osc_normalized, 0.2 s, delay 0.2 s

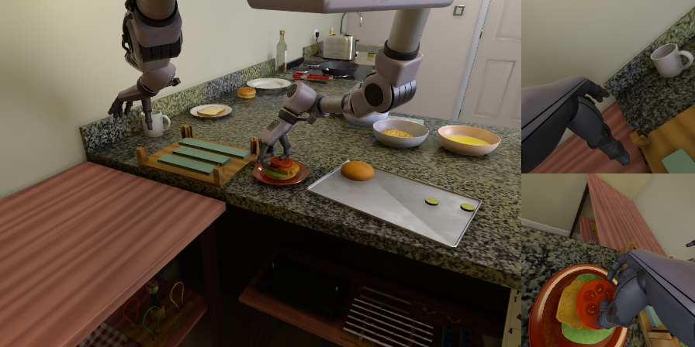R 425 -176 46, 0 -4 -100, 9 99 -4, 21, tips 16 21 108, 23 70 109, 5 44 75, -11 40 66, -27 38 59. L 734 152 163, 18 14 -97, -87 -45 -22, 96, tips 15 12 123, 26 -105 124, 5 -106 125, -16 -106 122, -40 -102 103. Base. Camera -383 378 530, 75 -47 -47, -53 -85 -1

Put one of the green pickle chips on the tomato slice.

[0.000, 0.006, 0.012, 0.000, 0.000, 0.000, 0.48, 0.000, 0.000, 0.000, 0.000, 0.000, 0.000, 0.000, 0.000, 0.000, 0.000, 0.000, 0.000, 0.000, 0.000, 0.000, 0.000, 0.000, 0.000, 0.000, 0.000, 0.000, -1.00, 0.000, 0.000, 0.000, 0.000, 0.000, 0.000, 0.000, 0.000, 0.000, 0.000, 0.000, 0.000, 0.000, 0.000, 0.000, 0.000, 0.000, 0.000]
